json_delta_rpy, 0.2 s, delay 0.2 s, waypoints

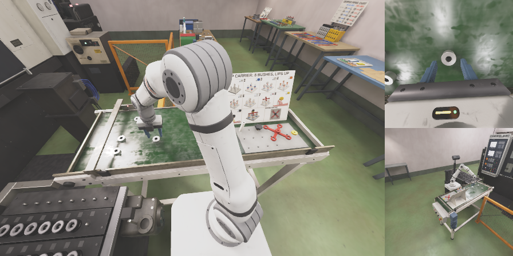R 454 301 58, -1 -1 -100, 3 -100 1, 54. Base. Head -6 48. Camera 3 143 597, 66 -7 -74, -10 -100 0

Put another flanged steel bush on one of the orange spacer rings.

{"arm": {"position": {"x": -0.2, "y": -0.4, "z": 0.0}, "rotation": {"roll": 0.4, "pitch": -0.1, "yaw": -0.2}}, "base": {"forward": 0.1, "left": 0.0, "turn_left": 0.0}}
